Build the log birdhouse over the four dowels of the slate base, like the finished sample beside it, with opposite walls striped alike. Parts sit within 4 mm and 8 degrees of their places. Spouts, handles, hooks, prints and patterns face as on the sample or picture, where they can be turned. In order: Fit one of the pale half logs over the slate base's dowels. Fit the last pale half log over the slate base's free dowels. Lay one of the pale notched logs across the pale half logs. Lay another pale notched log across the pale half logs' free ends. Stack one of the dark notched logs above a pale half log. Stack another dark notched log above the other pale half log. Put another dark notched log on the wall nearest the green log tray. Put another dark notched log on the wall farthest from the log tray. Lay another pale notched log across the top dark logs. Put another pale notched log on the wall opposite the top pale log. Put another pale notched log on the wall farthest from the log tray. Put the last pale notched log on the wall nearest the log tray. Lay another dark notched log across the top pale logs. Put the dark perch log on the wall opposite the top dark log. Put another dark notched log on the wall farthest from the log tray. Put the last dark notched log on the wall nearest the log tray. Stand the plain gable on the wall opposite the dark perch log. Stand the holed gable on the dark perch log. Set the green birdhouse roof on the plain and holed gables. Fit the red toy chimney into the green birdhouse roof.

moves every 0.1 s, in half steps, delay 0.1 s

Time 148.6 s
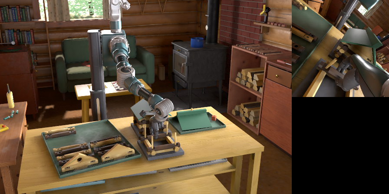C520 R509689628499600502473498596017t513529624i523561625m506562625r490543556l478542551e472618666

hold
R493500510t502508498i500497499m500497499
R495498508t500499500i500499500m500499500
Ri500501500m500501500
Rt500498500i500502500m500502500
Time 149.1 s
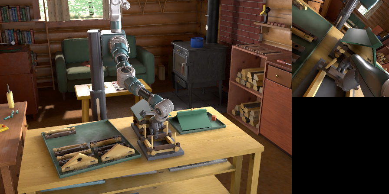C520 R509689628499600501473498596019t513528624i524562626m506562625r490543556l478542551e472618666

Rt500499500i500503500m500503500
Rt500498500i500503500m500503500
R498496511
Rt501499500i500503500m500502500r500499502l500499501
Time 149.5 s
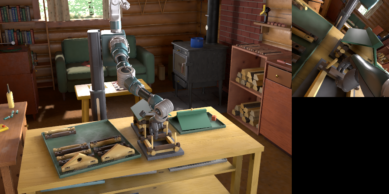C520 R509689628499600501473498596024t513526624i524565626m506566625r490543556l478542551e472618666

R498494511t502496500i500506500m500505500r500500504l501498505
R496492509m500505500r500499504l500499504
R496478509r500498506l501498504
R493460510498502499500r500498505l501498503
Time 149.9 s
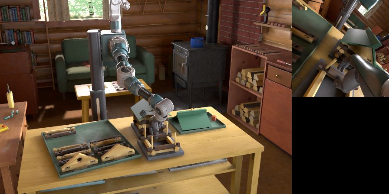C520 R509687628499600501473498596033t515522624i524571626m506571625r490542561l478540555e472617666

R493446510500504500500r500499504l501498503
R489442510500506500500l500500502e480458487
R487448508500508500500r500500502e478464490
R485454509500510500500l500501501e477480492
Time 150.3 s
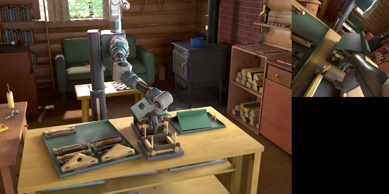C520 R508678628499600501476499597034t515522624i524571626m506571625r490541565l479539558e467611663

R479462510500516500500l500500501e467498495
R474468507500520500500e462504499
R469472504500526500500
R468478501499530497500
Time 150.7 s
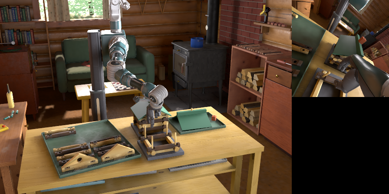C520 R503670627499600501491499600034t515522624i524571626m506571625r490540566l478539559e457609662

R464486500499532497500
R462494497500534500500
R460498495500536500500
R458502494500538500500
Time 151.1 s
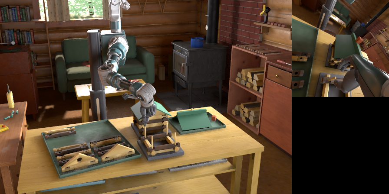C520 R495668625501600501516499599034t515522624i524571626m506571625r490540566l478539559e447615664

R456506495500538500500e460512510
R457508493500538500500e464514512
R457510493500538500500e467520514
R458512494500538500500
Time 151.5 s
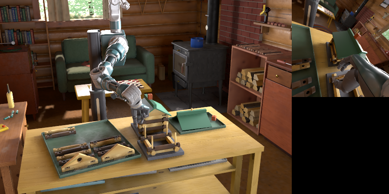C520 R486669623501600501539499592034t515522624i524571626m506571625r490540566l478539559e438618666

R458512494499540502500
R456510495499540502500
R456510495498538499500
R457510493498538499500
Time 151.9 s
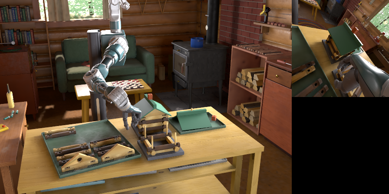C520 R477672621501600501564499577034t515522624i524571626m506571625r490540566l478539559e429623671

R457510493500538500500
R457510493500538500500
R457510493500540500500
R457510493500540500500
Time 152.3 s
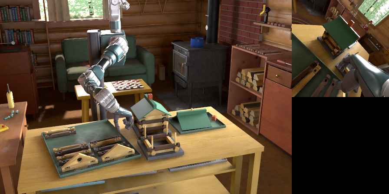C520 R467674619501600501582499557034t515522624i524571626m506571625r490540566l478539559e420626676

R457510493500538500500
R457510493497538501500e486524522
R457510493497538501500e488526523
R457512493500540500500
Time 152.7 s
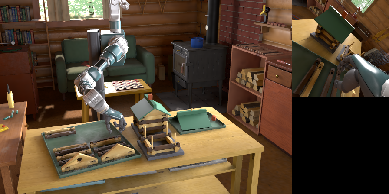C520 R458676616501600500595499531034t515522624i524571626m506571625r490540566l478539559e413631683

R458510492500540500500
R458510492500538500500e497524519
R457508493497538501500e499528521
R457510493500538500500
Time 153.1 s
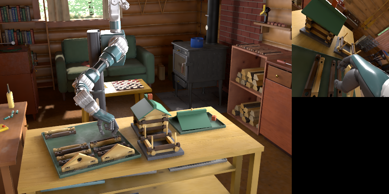C520 R448679614502600501600498503034t515522624i524571626m506571625r490540566l478539559e409636689

R457510493500538500500
R457510493500540500500
R457510493499540502500
R457510493499538502500
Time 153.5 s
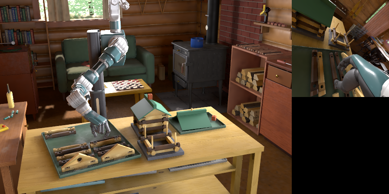C520 R439681612502600501597499475034t515522624i524571626m506571625r490540566l478539559e406640695

R458510492497538501500
R458510492498538499500
R457510493500540500500
R457508493500540500500
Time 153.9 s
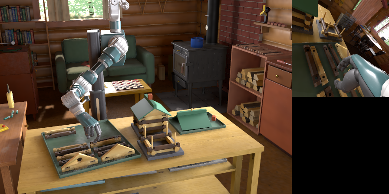C520 R429683610502600500586499449034t515522624i524571626m506571625r490540566l478539559e403642701

R458508492499538502500
R458510492499538502500
R458510492500538500500
R457510493500540500500
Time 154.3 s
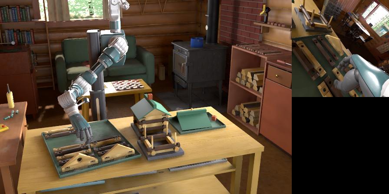C520 R420686608501600500568499427034t515522624i524571626m506571625r490540566l478539559e401643705

R458508494499538502500
R466506494497532501500
R476506496498522499500
R488504500500512500500
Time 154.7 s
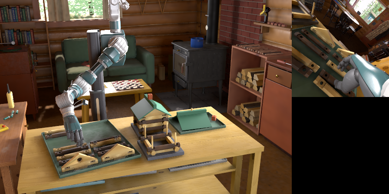C520 R411687606501600500548499412034t515522624i524571626m506571625r490540566l478539559e400645709

R497500501
hold
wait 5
R505498503
hold
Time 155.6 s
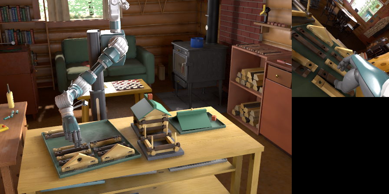C520 R410688606501600500545499411034t515522624i524571626m506571625r490540566l478539559e399645709

hold
hold
R504510505501502498500
R503522507
R503530507501502498500
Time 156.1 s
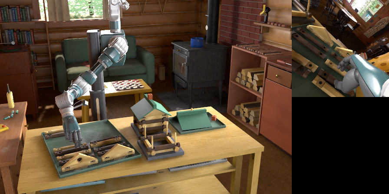C520 R410688606501600500545499411034t515522624i524571626m506571625r490540566l478539559e400645709

R501526506
R500514507
R497504512
R494500520
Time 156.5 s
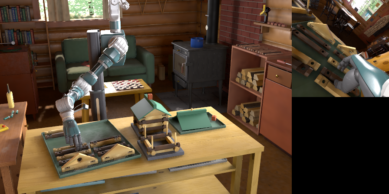C520 R410694607502600501544500410034t515522624i524571626m506571625r490540566l478539559e401647710

R491498525
R490498527
R491498525
R494500517
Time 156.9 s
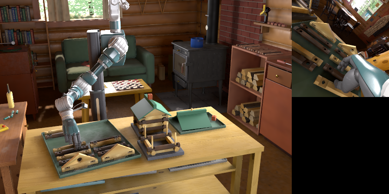C520 R408693611502600501544500410034t515522624i524571626m506571625r490540566l478539559e399648714

R499500509
hold
hold
hold
hold
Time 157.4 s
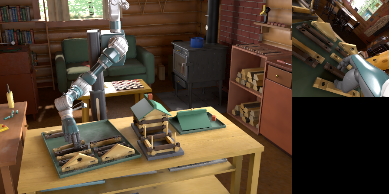C520 R407694613502600501544500410034t515522624i524571626m506571625r490540566l478539559e399648716

R501498503i500499500
R499496497500498500500
R498492489500496500500t501505499i500497499m500498499r500500499
R496492483499494502500t500501500i500497500m500498500r499500500
R496494483499494502500t500502500i500498500m500499500
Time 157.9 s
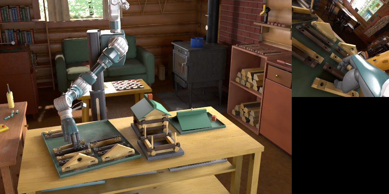C520 R407693611502600501545500411033t515523624i524570625m506571625r490540566l478539559e399647714

R497498491t500506499i500497499m500497499r500500499l501501499
R501498498t500500501i500499500m500498500r501500500l501500501
R502498504500500500500t500500501i500499500m500499500
Rt500504500i500497500m500497500r500500499l500500499
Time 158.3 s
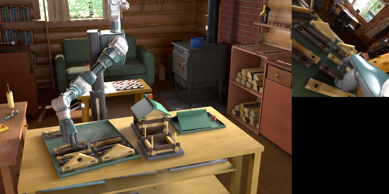C520 R406693609502600501548500412025t515527623i524566625m506568624r490540565l479539559e399646711

R502500504t500502500i500499500m500500501r499500500l500501500
R503508502t500499500i500502500l500501500
R502518501t500497500r500500501l500500501
R501520503
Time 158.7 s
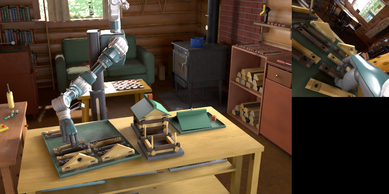C520 R406693609502600501548500412024t515528624i524566625m506567625r490540565l479540559e399646711

R502516504
R502508504
hold
hold
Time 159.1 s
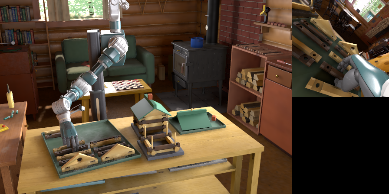C520 R406697609502600501548500412027t515526624i524568625m506568626r490540566l479539560e400647711

hold
R502500504t500504500i500496500m500494499
hold
Rt500504500i500496500
R502500504t500501500i500496500m500500501
Rt500499500i500496500m500501500
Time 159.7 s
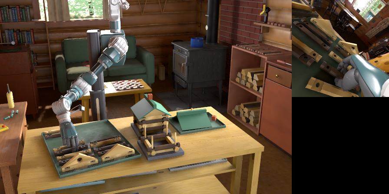C520 R406697609502600501548500412021t515528624i524564625m506563625r490540566l479539560e400647711

R503498502i500496500
R505486503t500504499i500499499m500497499
R507470504500498500500t501512498i499498499m500494499r500500498l500500498
R511460505500496500500t502517495i499496498m499492497r500500497l501500497
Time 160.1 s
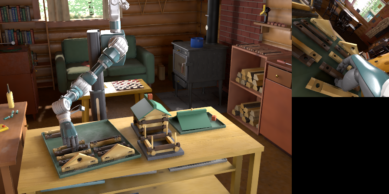C520 R406696609502600501548500412021t515527624i524562625m506564625r490540566l479539560e400647711

R518460505500494500500i499494498
R528464504500490500500t501515496i499492498m499491497r500500497l501501497
R534470503500486500500t501514496r500500497
R543476504500482500500m500492497l500500498
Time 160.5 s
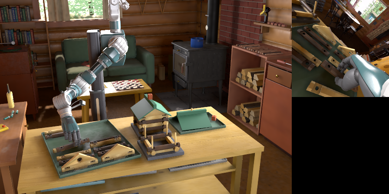C520 R410687609502600501553500415017t515530624i523563625m506562625r490540562l479540556e398644710

R551480507500480500500r500500497l500500498
R567480508500474500500
R581480507500468500500r500501497l500501498e525500466
R591480507498464499500
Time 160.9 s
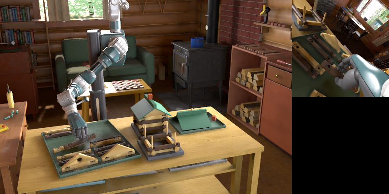C520 R419684609502600501564500423017t515530624i523562625m506562625r490540559l479540554e399643708

R594480506498462499500
R593478508500462500500r499501498l500501498
R594478509500462500500
R594478509500462500500
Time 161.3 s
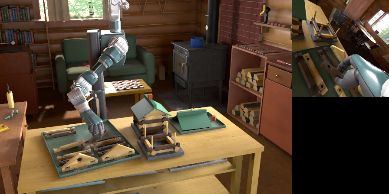C520 R438679610502600501582499443017t515530624i523562625m506562625r490541557l478541552e403643702

R593478508500462500500t500515496r500502499
R593478508500460500500
R593480508500462500500
R593478508498462499500
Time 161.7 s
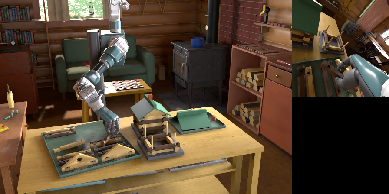C520 R457675611501600501595499468017t515530624i523562625m506562625r490543556l478542551e410641693

R592478509500462500500
R592478509500462500500
R593478508500462500500
R593478508498462499500
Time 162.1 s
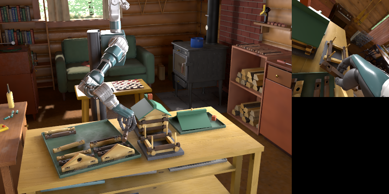C520 R476670612501600501600499495017t515530624i523562625m506562625r490543556l478542551e419637683

R590480508498464499500
R577484507499468502500
R561488506500476500500
R539500506500484500500
